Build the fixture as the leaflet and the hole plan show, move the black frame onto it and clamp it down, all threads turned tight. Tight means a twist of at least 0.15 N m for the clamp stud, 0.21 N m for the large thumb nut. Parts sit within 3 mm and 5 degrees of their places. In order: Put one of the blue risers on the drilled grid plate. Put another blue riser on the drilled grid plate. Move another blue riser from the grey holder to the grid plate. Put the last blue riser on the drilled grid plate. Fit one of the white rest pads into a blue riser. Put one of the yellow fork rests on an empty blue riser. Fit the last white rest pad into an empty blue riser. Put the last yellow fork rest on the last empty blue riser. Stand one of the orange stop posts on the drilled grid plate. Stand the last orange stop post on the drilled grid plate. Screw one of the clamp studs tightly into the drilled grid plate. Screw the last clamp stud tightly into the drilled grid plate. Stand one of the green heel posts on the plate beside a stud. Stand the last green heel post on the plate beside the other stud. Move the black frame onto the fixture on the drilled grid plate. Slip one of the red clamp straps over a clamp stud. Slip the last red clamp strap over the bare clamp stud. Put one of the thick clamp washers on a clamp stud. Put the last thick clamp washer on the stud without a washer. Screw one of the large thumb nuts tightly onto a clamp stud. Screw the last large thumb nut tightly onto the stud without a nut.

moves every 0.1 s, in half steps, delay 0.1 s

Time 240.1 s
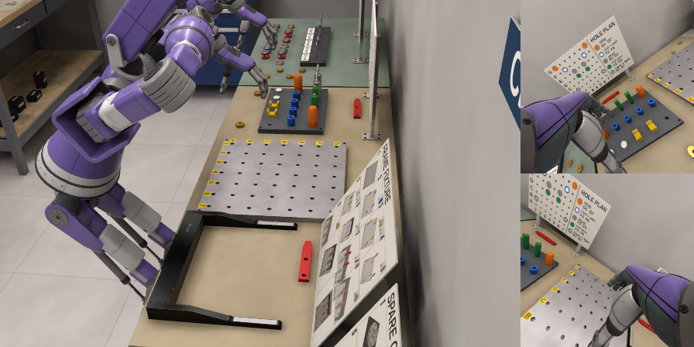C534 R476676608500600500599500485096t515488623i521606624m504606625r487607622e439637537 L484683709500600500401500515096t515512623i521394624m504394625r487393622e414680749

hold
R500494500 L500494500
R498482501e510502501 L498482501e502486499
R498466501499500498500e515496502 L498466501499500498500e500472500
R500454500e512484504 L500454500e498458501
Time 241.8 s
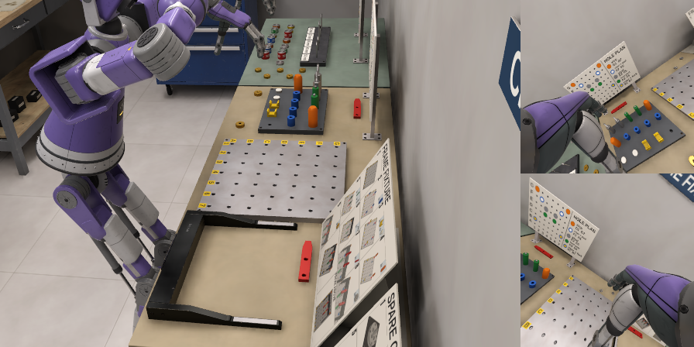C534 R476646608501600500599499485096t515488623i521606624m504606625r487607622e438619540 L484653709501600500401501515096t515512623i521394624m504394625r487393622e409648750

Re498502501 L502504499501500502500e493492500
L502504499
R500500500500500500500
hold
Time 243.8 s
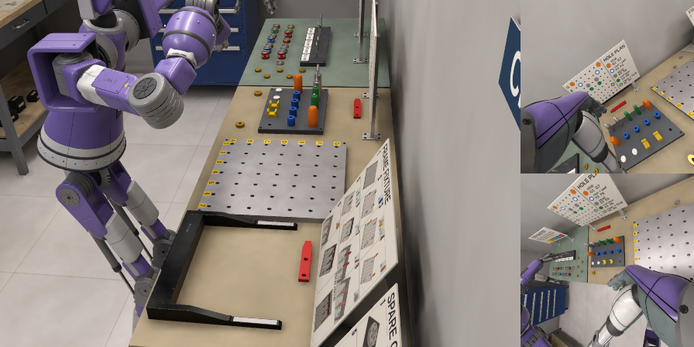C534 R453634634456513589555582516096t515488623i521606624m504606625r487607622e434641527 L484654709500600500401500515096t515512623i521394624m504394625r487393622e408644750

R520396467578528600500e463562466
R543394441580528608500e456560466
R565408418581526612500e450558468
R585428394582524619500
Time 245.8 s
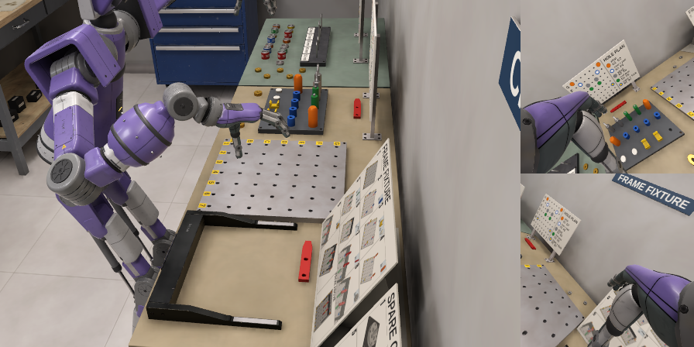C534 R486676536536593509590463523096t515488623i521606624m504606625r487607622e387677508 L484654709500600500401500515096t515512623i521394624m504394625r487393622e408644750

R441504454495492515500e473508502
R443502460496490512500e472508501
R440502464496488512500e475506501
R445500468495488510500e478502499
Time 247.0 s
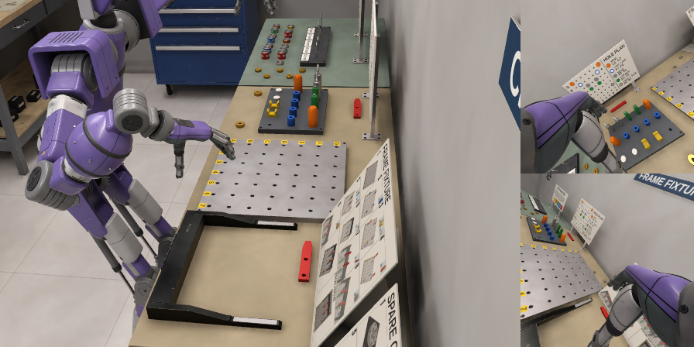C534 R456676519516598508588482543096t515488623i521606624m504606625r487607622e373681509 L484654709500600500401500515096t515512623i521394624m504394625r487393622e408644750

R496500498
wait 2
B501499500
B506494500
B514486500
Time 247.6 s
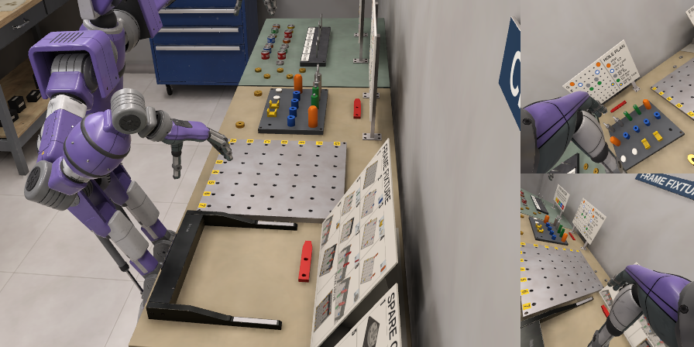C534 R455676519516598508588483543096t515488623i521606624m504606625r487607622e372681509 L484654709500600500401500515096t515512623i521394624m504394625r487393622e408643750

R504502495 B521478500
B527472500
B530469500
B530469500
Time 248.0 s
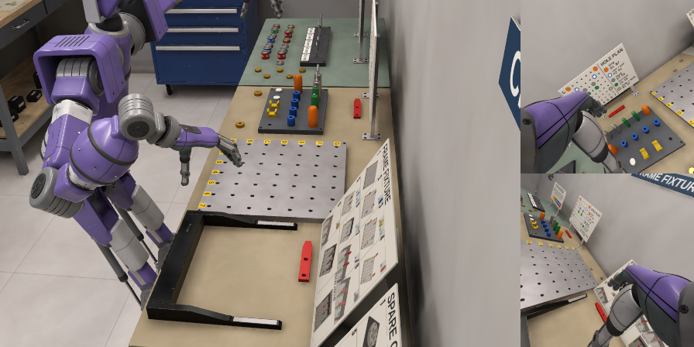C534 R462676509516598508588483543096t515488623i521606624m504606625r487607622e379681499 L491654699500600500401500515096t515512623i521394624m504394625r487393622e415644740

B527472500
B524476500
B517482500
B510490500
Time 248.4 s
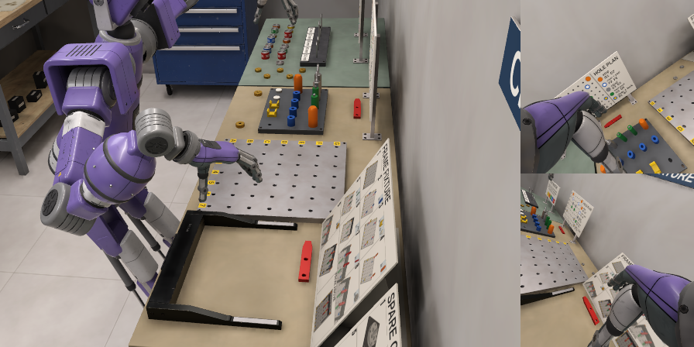C534 R472676494515598508588483543096t515488623i521606624m504606625r487607622e390681485 L502654684500600500401500515096t515512623i521394624m504394625r487393622e425643726

hold
hold
hold
hold
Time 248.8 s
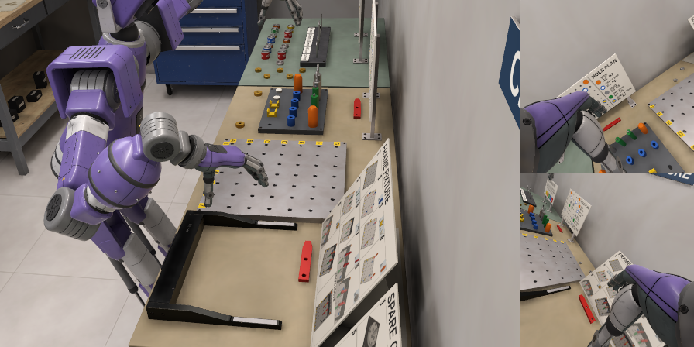C534 R474676492515598508588483543096t515488623i521606624m504606625r487607622e392681482 L503654682500600500401500515096t515512623i521394624m504394625r487393622e427643723

hold
hold
hold
hold
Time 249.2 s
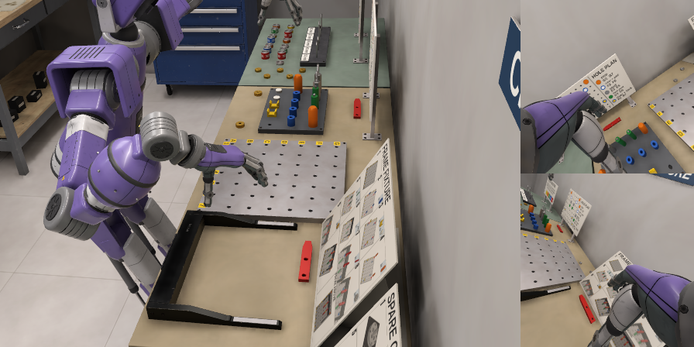C534 R474676492515598508588483543096t515488623i521606624m504606625r487607622e392681483 L504654682500600500401500515096t515512623i521394624m504394625r487393622e427643723

Lr500501500
Li501500500m501500500r500518501
Li502500500r501547490
Lm502500500r502563461
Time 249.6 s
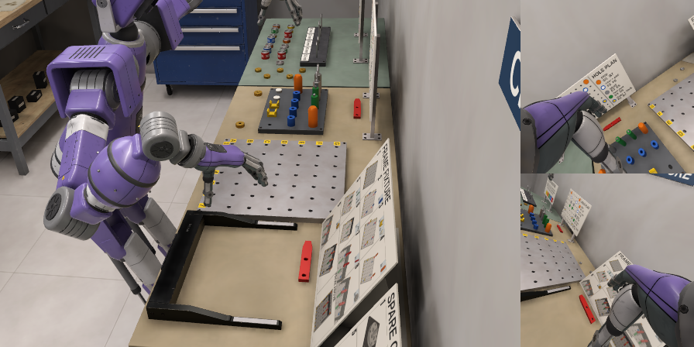C534 R474676492515598508588483543096t515488623i521606624m504606625r487607622e392681482 L504654682500600500401500515096t515512623i521394624m504394625r487397622e427643723

Li502500500r502546449
Lr502520455
hold
hold
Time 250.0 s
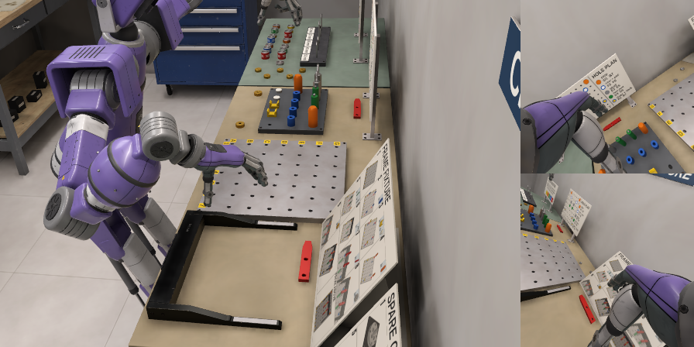C534 R474676492516598508588483543096t515488623i521606624m504606625r487607622e392681482 L504654682500600500401500515096t515512623i524395624m506394625r490459574e427643723

hold
L500508500500504500500
L500526496502514503500
L498552489501530506500
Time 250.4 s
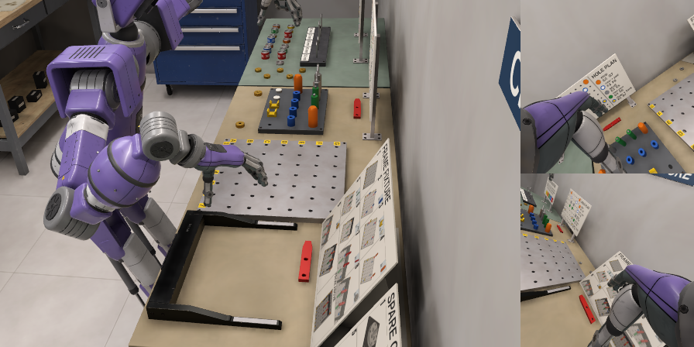C534 R474676492516598508588483543096t515488623i521606624m504606625r487607622e392681482 L503654682500600500401500516096t515512623i524395624m506394625r490460566e427645723

L496578482501544506500
L495592473500554504500e515600482
L494594466498558501500e512604474
L492588460496556498500e510592470
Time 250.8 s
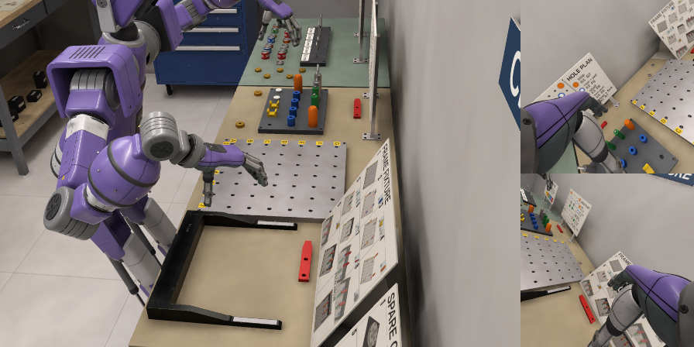C534 R474676492516598508588483543096t515488623i521606624m504606625r487607622e392681482 L503669678497600502411496545096t515512623i524395624m506394625r490460566e430660721

L490572461498548497500e506578471
L491550470497536495500e503556475
L497526483498518497500e501530486
hold
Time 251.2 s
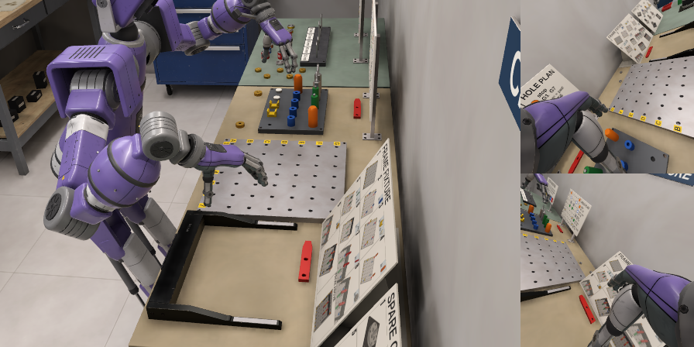C534 R474676492516598508588483543096t515488623i521606624m504606625r487607622e392681482 L501685670500600500432500573096t515512623i524395624m506394625r490460566e431677715

hold
L500500500500500500500
L500500500
L502502499t500496501i500507501m500504500
L506510499500504500500t500490501i500513501m500510500
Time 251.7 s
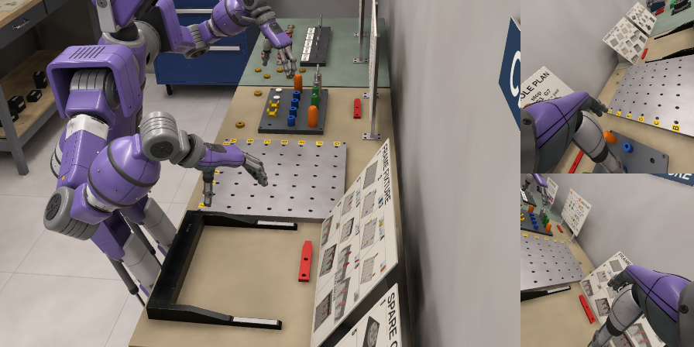C534 R474676492516598508588483543096t515488623i521606624m504606625r487607622e392681482 L501686670500600500434500575096t515512623i524395624m506394625r490460566e431678715

L511518498500506500500t500489501i500514501m500512500
L515522498500506500500t500487500i500512500m500512500
L517524497500508500500t500488500i500511500m500512500
L518530496500508500500t500487500i500511500m500512500
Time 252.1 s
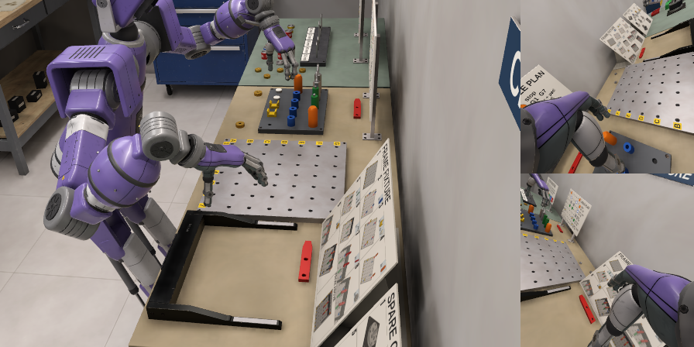C534 R474676492516598508588483543096t515488623i521606624m504606625r487607622e392681482 L504690669500600500437500578074t515498624i524412626m506408625r490460566e432679714

L520532495500508500500t500486500i500511500m500512500
L522534494500510500500t500488500i500506500m500512500
L520534495500510500500t500491500i500505500m500505500
L518536496499510498500t500498500i500504500m500505500
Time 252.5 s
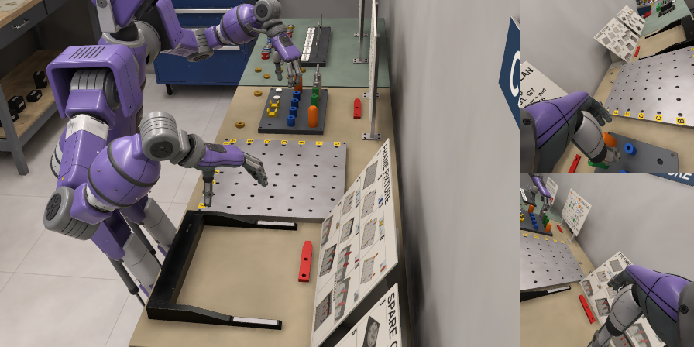C534 R474676492515598508588483543096t515488623i521606624m504606625r487607622e392681482 L508697668499600500443499582046t515483624i524423626m506423625r490460566e435681712

L514538496499510498500t500498500m500503500
L508540498500510500500t500495499i500504499m500505499r500500499
L504540500500512500500t500501500i500501500m500501500r499500500
L501540502500512500500t499500500r499500500
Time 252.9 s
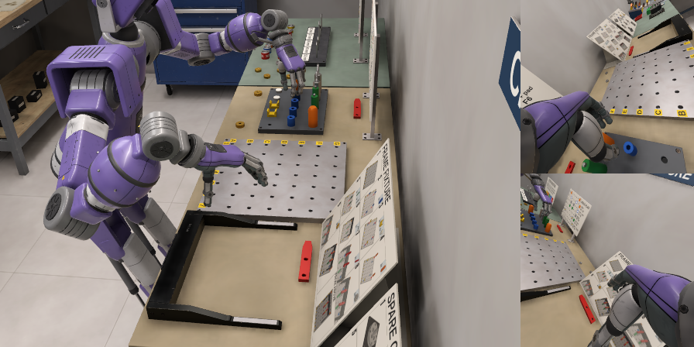C534 R474676492516598508588483543096t515488623i521606624m504606625r487607622e392681482 L511706667500600500450500586037t515479624i524428625m506427625r490460566e436684710

L500542500500510500500t500501500i500499500r500500501
L500542500502510499500
L500540500502510499500r501500500
L500536500500510500500
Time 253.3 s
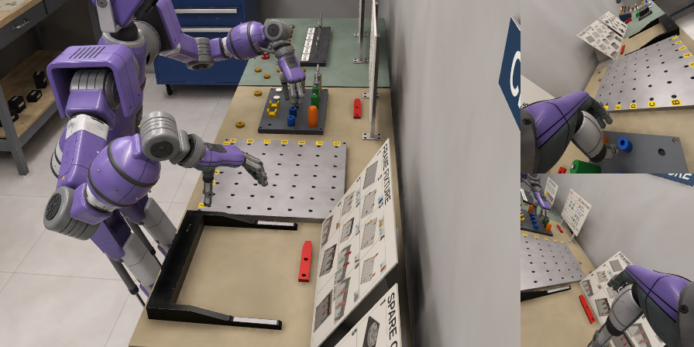C534 R474676492516598508588483543096t515488623i521606624m504606625r487607622e392681482 L511715667500600500457500590038t515479624i524427625m506426625r490460566e435687708

L500534500500508500500
L500530500500506500500
L499524498500506500500
L500518500
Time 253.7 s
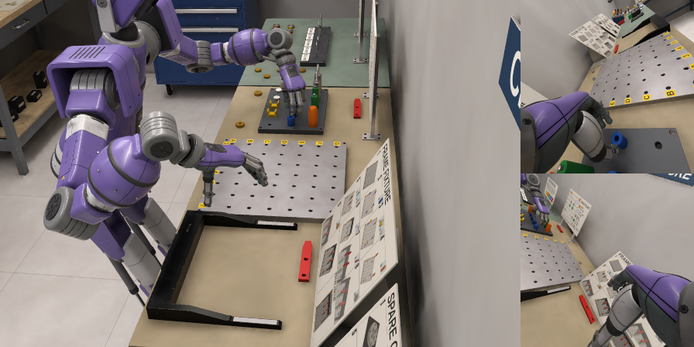C534 R474676492516598508588483543096t515488623i521606624m504606625r487607622e392681482 L511722667500600500462500593038t515479624i524427625m506426625r490460566e435689706

L500512500
L498506501
hold
L500500500
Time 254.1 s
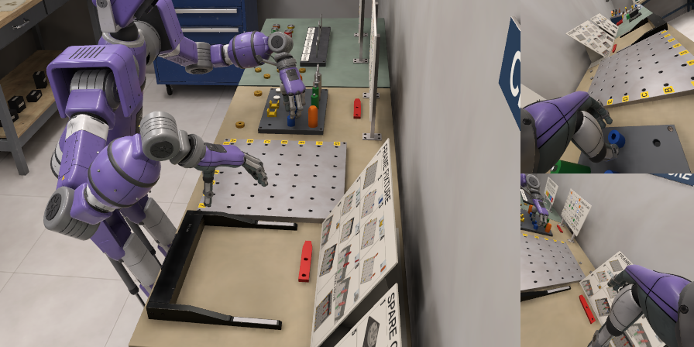C534 R474676492516598508588483543096t515488623i521606624m504606625r487607622e392681482 L511724668500600500463500593038t515479624i524427625m506426625r490460566e435690706

hold
L500506500t500497500i500504500m500504500
L500518500t500496500m500505500
L500530500i500504500m500505500
L500532500t500497500i500504500m500505500
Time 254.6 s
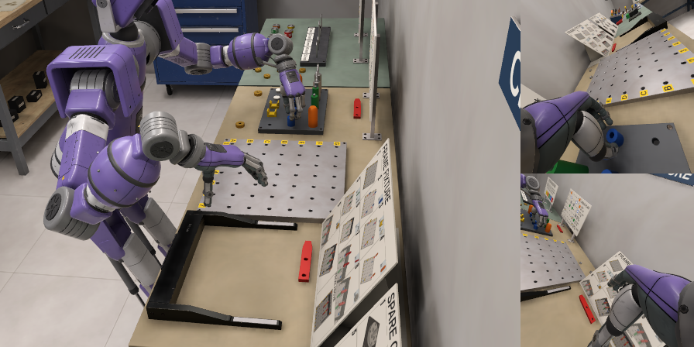C534 R474676492516598508588483543096t515488623i521606624m504606625r487607622e392681482 L511727668500600500463500593032t515477624i524430625m506430625r490460566e435690706

L500528500t500497500i500504500m500505500
Li500504500m500505500
L500504500t500497500i500504500m500505500
Lt500497500i500504500m500505500
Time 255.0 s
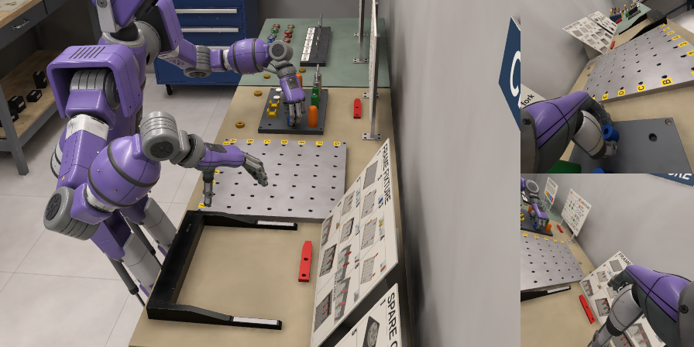C534 R474676492516598508588483543096t515488623i521606624m504606625r487607622e392681482 L511731668500600500463500593024t515474624i524435625m506436625r490460566e434692705

Lt500497500i500504500m500505500
Lt500499500i500501500m500501499
Lt500493498i499503499m500503498r500500498
L498502501t501487497i499505498m500505497r500500497
L498498501t501487496i499506498m500506497
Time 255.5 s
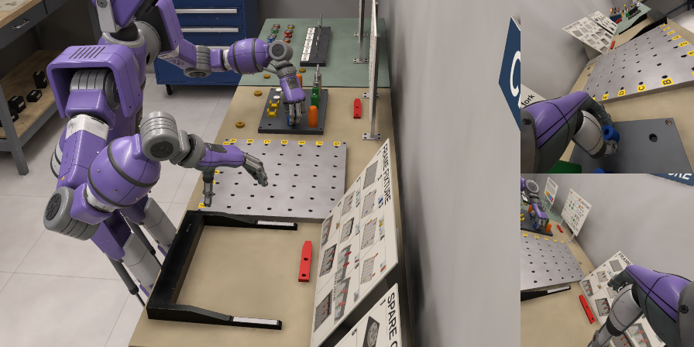C534 R474676492515598508588483543096t515488623i521606624m504606625r487607622e392681482 L511731667500600500463500593021t515473624i524436626m506437625r490460566e434692704

L500492500t501487497i499507498m500508497r500500497
L500482500r500500497
L500468500
L501460494m500507498r500500497
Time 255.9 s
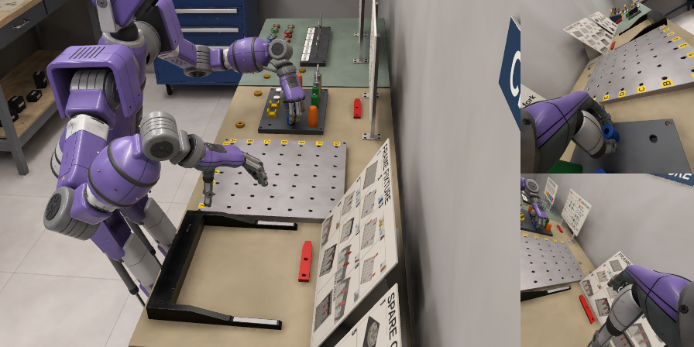C534 R474676492515598508588483543096t515488623i521606624m504606625r487607622e392681482 L511729667500600500463500593019t515471624i524437625m506438625r490460562e434691705

L507460481500496500500
L514468458500492500500r500499497
L524486429500490500500
L532498407500488500500
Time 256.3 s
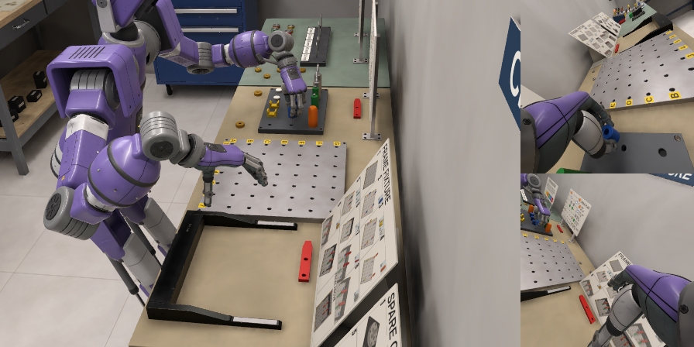C534 R474676492516598508588483543096t515488623i521606624m504606625r487607622e392681482 L512721663500600500460500592019t515472624i524437625m506438626r490460559e437690705

L535502401500486500500r499499498
L535502401499486498500e544528438
L534502399499486498500
L534502399499486498500r500498499
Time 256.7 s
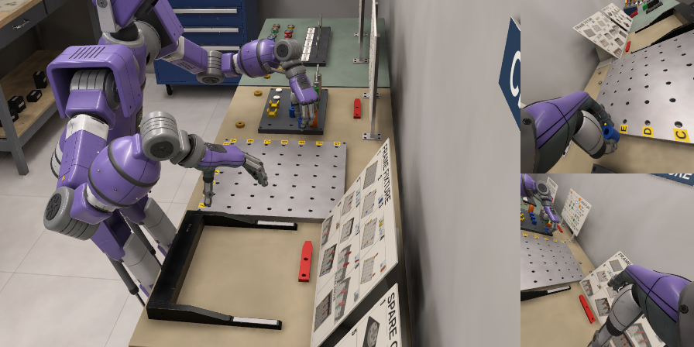C534 R474676492515599508588483543096t515488623i521606624m504606625r487607622e392681482 L520722642500600500452499587019t515472624i524437625m506438626r490458556e447695694

L534504402499486498500
L529508414500488500500
L519522444500492500500
L509526469499494498500
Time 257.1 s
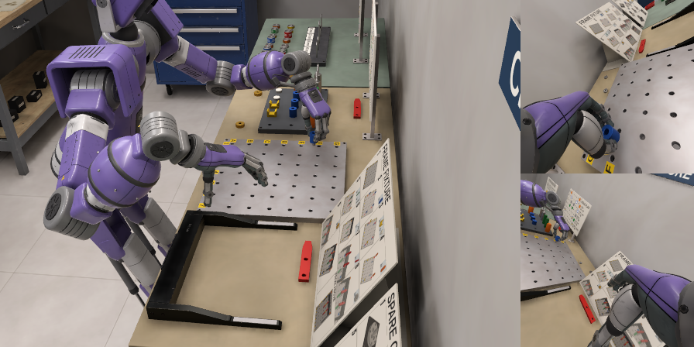C534 R474676492515599508588483543096t515488623i521606624m504606625r487607622e392681482 L527723622499600500443499582019t515472624i524437625m506438626r490456555e456698679

L503518489
hold
Lt502486496
hold
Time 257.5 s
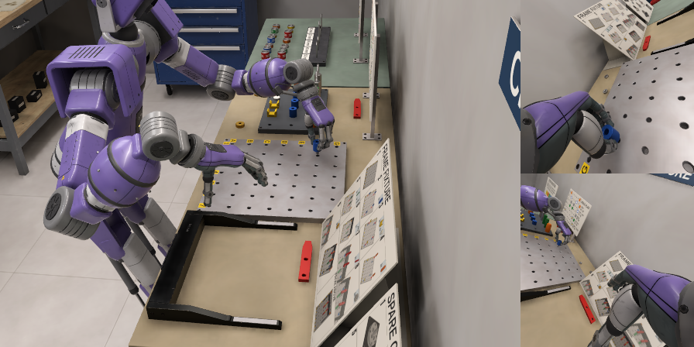C534 R474676492516598508588483543096t515488623i521606624m504606625r487607622e392681482 L528726618500600500441500581019t515472624i524437625m506438626r490456555e457700676

L500502500
L500508500
L500514500
L500516500
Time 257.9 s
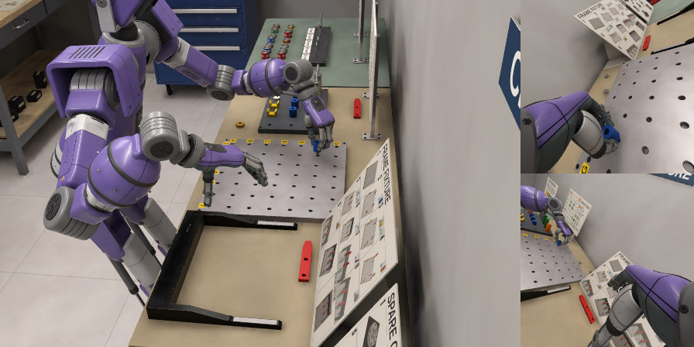C534 R474676492516598508588483543096t515488623i521606624m504606625r487607622e392681482 L528727618500600500441500581019t516471624i524437625m506438626r490456555e456700676

L500516500
L500516500
L502514499
L500508500
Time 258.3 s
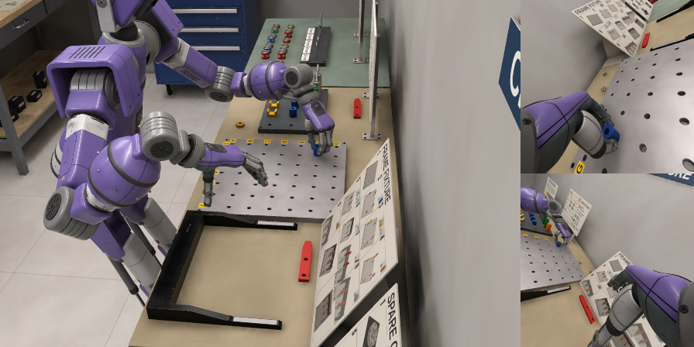C534 R474676492515598508588483543096t515488623i521606624m504606625r487607622e392681482 L528731618500600500441500581019t516471624i524437625m506438626r490456555e455701676

hold
L500502500
hold
Lt501492498i499504499m500504498
Lt500499500i500501500m500501500
Lt500501500i500499500m500499500
Lt500501500i500498500m500498500
Lt500502500i500498500m500498500
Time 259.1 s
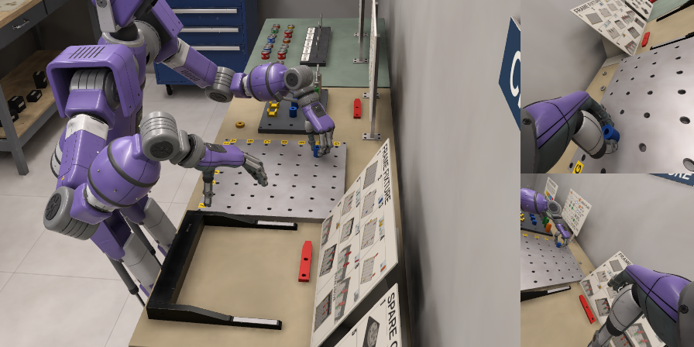C534 R474676492515598508588483543096t515488623i521606624m504606625r487607622e392681482 L529731618500600500441500581021t516473624i524436625m506438626r490456555e455701675

Lt500502500i500497500m500497500
Lt500507500i500493500m500490500r500501503
Li500493500r500501505
Lt500504500r500501505
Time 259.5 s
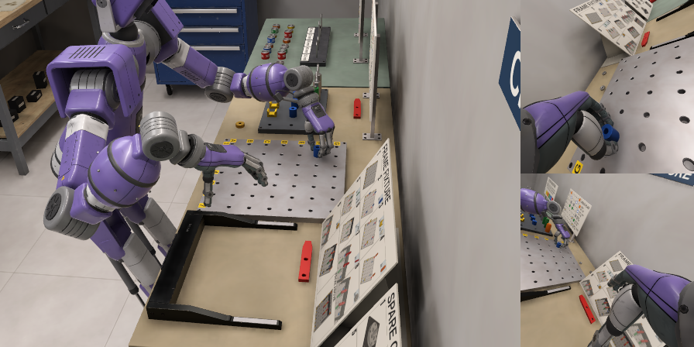C534 R474676492516598508588483543096t515488623i521606624m504606625r487607622e392681482 L529732618500600500441500581028t516475624i524432625m506433626r490457556e455701675

Lr500501505
Li500499500r500501505
Lr500501504
Lr500501503
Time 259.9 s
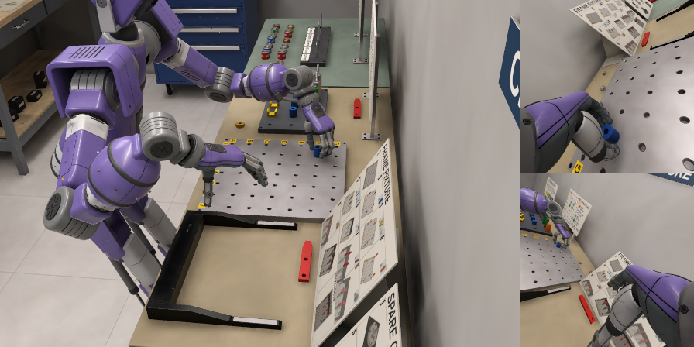C534 R474676492516598508588483543096t515488623i521606624m504606625r487607622e392681482 L529732618500600500441500581038t515480624i524427625m506426626r490458562e455701675

Lr500501502
L500494500
L500478500
L498462504
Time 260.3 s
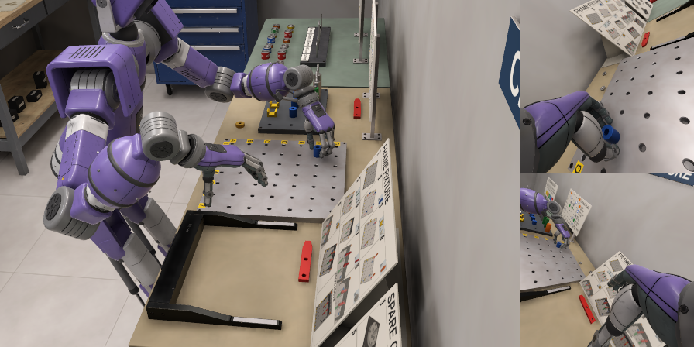C534 R474676492515598508588483543096t515488623i521606624m504606625r487607622e392681482 L529731618500600500441500581038t515480624i524427625m506426626r490460566e455701675

L493458511500502500500
L482464528500504500500
L464480552500508500500
L448494572501510502500
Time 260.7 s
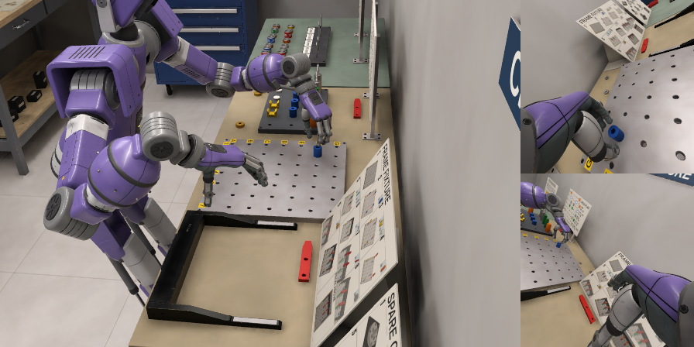C534 R474676492516598508588483543096t515488623i521606624m504606625r487607622e392681482 L526722622501600500443500582038t515480624i524427625m506426626r490460566e456699679

L441496583500510500500
L445496586498510501500
L451498589499510503500e443482563
L462498591501510502500e447478556
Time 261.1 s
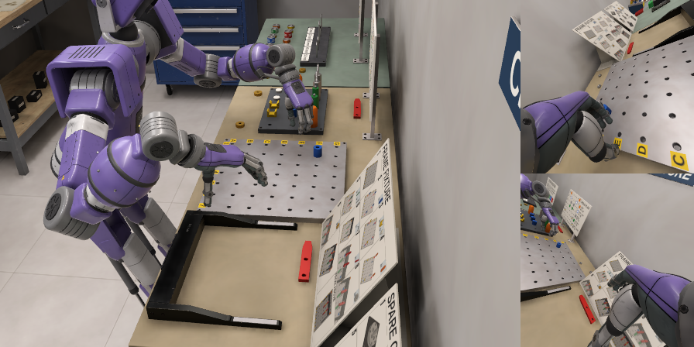C534 R474676492516598508588483543096t515488623i521606624m504606625r487607622e392681483 L514721640501600500449501586038t516480624i524427625m506426626r490460566e444697694

L475498597501512502500e454472552
L489498601501510502500e468468543
L503498604501510502500e482470532
L514496599500510500500
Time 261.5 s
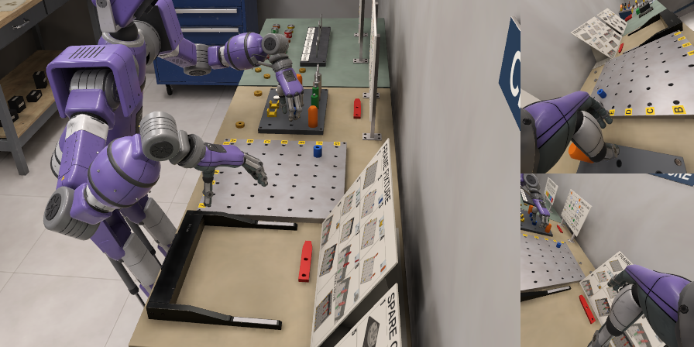C534 R474676492516598508588483543096t515488623i521606624m504606625r487607622e392681483 L509721661500600500456500590038t516480624i524427625m506426626r490460566e434691705

L520496598500510500500
L519502585501508502500
L514518557501506502500
L508526528
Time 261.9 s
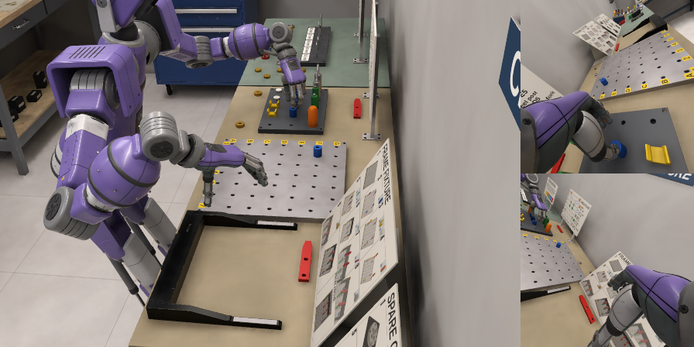C534 R474676492516598508588483543096t515488623i521606624m504606625r487607622e392681483 L512721681500600499462501593038t515480624i524427625m506426626r490460566e434686709

L501518509502502499500
hold
L500500500
hold
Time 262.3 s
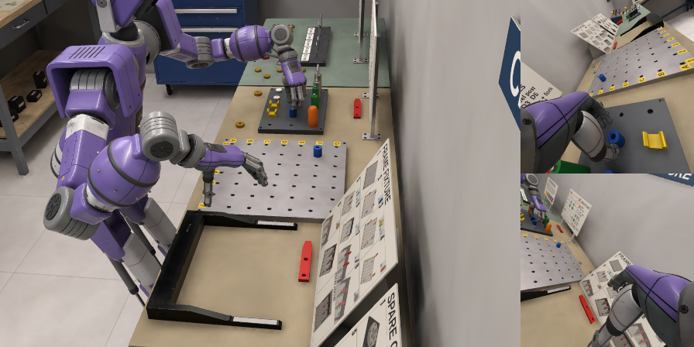C534 R474676492516598508588483543096t515488623i521606624m504606625r487607622e392681482 L513724683501600500463500593038t516480624i524427625m506426626r490460566e435686709

L500506500t499496500i500505500m500505500
L502518499m500506500
L502528499t500496500i500505500m500506500
L500532500t500496500i500505500m500506500
L500526500t500496500i500505500m500506500
